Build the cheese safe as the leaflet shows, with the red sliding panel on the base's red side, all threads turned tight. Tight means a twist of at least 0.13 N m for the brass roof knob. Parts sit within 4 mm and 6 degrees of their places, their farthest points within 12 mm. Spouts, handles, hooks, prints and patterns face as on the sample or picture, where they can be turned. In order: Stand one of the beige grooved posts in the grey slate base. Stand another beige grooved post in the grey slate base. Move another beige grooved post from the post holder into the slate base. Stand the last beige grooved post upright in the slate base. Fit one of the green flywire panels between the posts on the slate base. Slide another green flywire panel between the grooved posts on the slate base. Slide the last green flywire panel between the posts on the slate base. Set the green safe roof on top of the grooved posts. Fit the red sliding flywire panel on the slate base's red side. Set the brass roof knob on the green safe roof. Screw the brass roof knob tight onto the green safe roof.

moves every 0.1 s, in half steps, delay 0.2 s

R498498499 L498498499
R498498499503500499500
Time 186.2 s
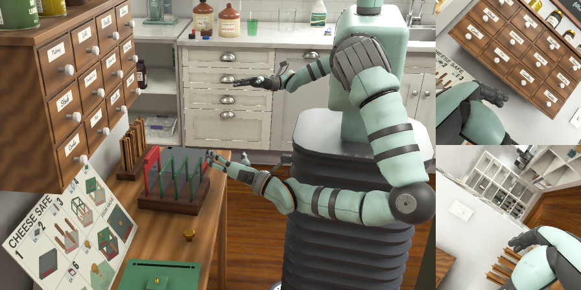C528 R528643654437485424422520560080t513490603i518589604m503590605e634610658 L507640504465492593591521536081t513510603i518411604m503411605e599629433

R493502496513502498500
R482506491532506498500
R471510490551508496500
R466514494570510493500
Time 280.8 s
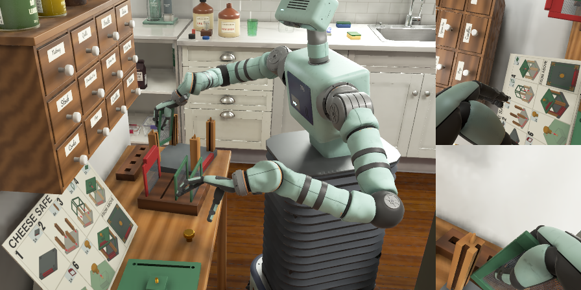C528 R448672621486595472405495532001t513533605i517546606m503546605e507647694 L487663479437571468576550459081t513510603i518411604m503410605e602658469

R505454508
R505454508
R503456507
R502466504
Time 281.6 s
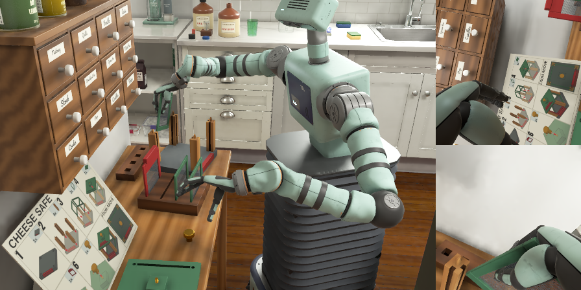C528 R449658623487596477405495532001t512533605i517546605m503547605e503637693 L487663479437571468576550459081t513510603i518411604m503410605e602658469

R501490498532500489500
R503490499530500488500
R503490499531500491500
R502490501531500491500
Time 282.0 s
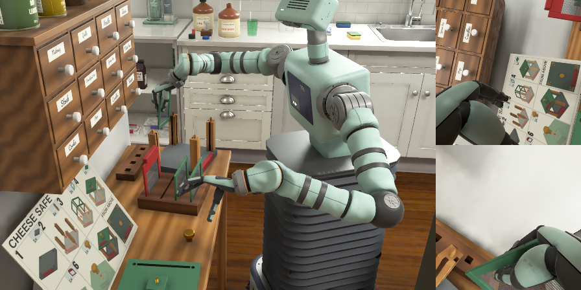C528 R449656624495600500405495531001t512533605i517545605m503547605e497630686 L487663479437571468576550459081t513510603i518411604m503410605e602658469

R502490501529500490500
R502492501517500494500
R502496501505500499500
hold
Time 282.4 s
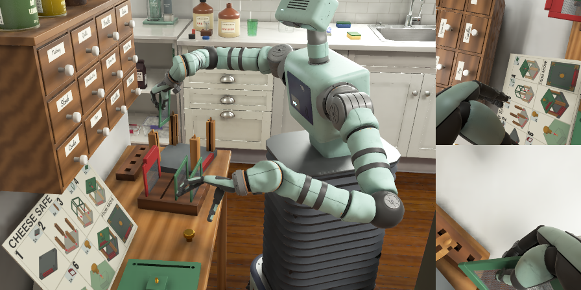C528 R449655624501598520405495530001t510533604i517545605m503547606e493624680 L487663479437571468576550459081t513510603i518411604m503410605e603658469

Rt501517493m501493496
hold
R502498497
R501498494503502499500e494486490
R500500496502512501500e491466483
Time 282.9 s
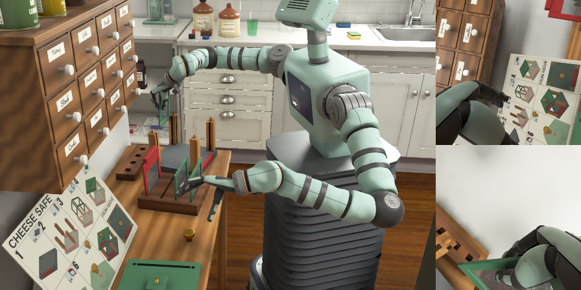C528 R449655624501598520405495530001t510532604i517545605m504547605e492624679 L487663479437571468576550459081t513510603i518411604m503410605e603658469

R500500500502522501500t502517493i500490496
R501496505511518497500e490454473
R504492509521508492500e491450469
R505492508526502492500e493450465
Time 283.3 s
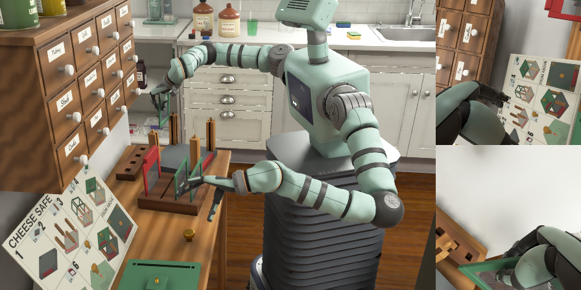C528 R449656623504597523408494539001t510532604i517544605m504547605e491615675 L487663479437571468576550459081t513510603i518411604m503410605e603658469

R504494505526500492500t503518493i499492497m500492496e493456461
R503492507527502490500
R503492507527502490500e494464455
R503492507526500492500t505518493e497462454
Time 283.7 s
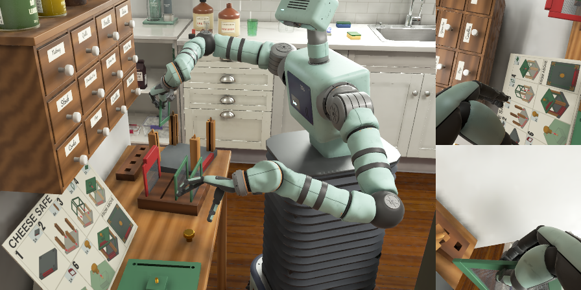C528 R449654625511589543409492540001t510532604i517544605m504547605e489605667 L487663479437571468576550459081t513510603i518411604m503410605e603658469

R503492507526500492500e498468452
R503492507526502492500e501468452
R503494507526502492500e500476449
R504494505526500492500e501482452
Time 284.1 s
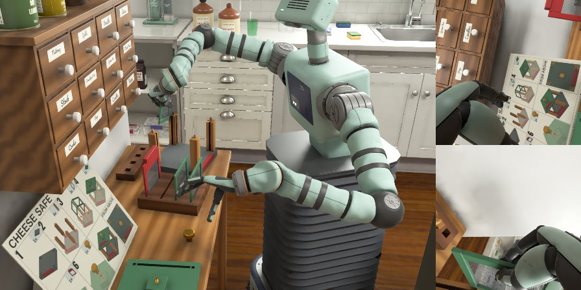C528 R450653626516580558408490539001t511532604i517545605m504547605e489596657 L487663479437571468576550459081t513510603i518411604m503410605e603658469

R504494505526500492500e503482448
R503496507516500496500
R502496504
hold
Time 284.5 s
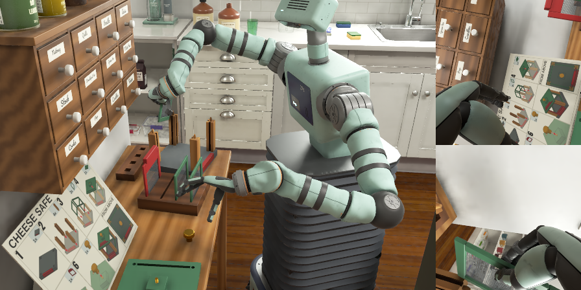C528 R450651627521566572408488538001t511532605i517545605m504547605e490591648 L487663479437571468576550459081t513510603i518411604m503410605e603658469

hold
R499492497
R500484493498500499500e502490485
R500476496492500502500t505518492m500494497e508478498
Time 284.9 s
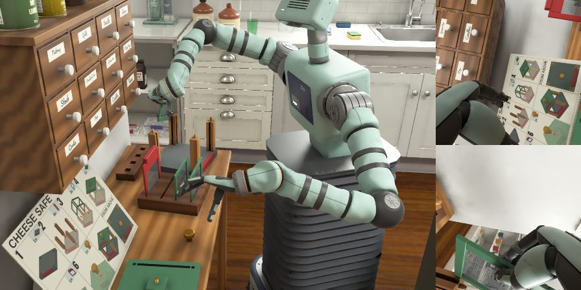C528 R450651627521565573408488537001t511532605i517545605m504546605e490591648 L487663479437571468576550459081t513510603i518411604m503410605e603658469

R502470501484500504500i500490495
R502470508471500506500
R502472513460500509500
R502476515452500511500
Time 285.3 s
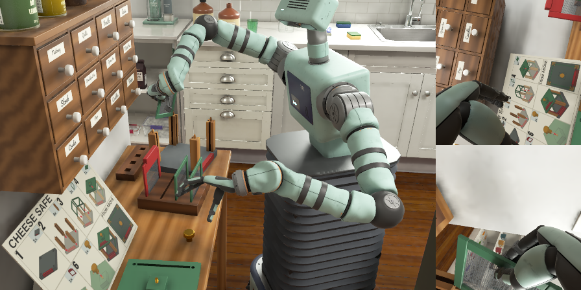C528 R450647626520572566408490538001t513533604i518546606m504546605e492586653 L487663478437571468576550459081t513510603i518411604m503410605e603658469

R502482515446500512500t502516494i498489496
R502488515443500513500e519528600
R502492515443500513500e523538598
R502496515443500513500e531538596
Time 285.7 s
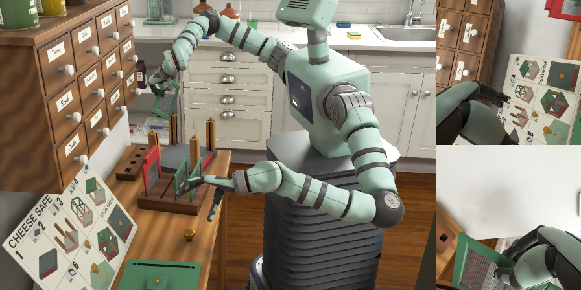C528 R450643627512593534409497541001t513533604i518547606m504546605e496588673 L487663479437571468576550459081t513510603i518411604m503410605e603658469

R502496515443500513500i499487495
R503498514446500512500
R503498514452498511500
R503498511461498507500
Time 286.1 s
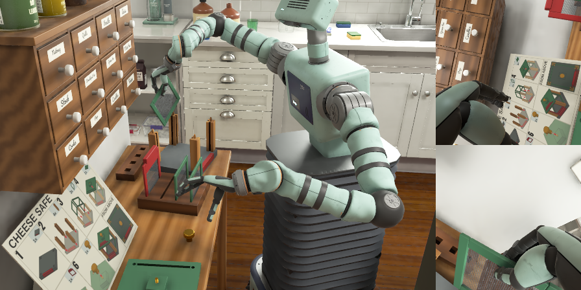C528 R449643629501599487408506539001t513533604i517546606m504546605e505595693 L487663479437571468576550459081t513510603i518411604m503410605e603658469

R502500508471500506500
R502504504482500503500
R503506502490500501500
R502506501
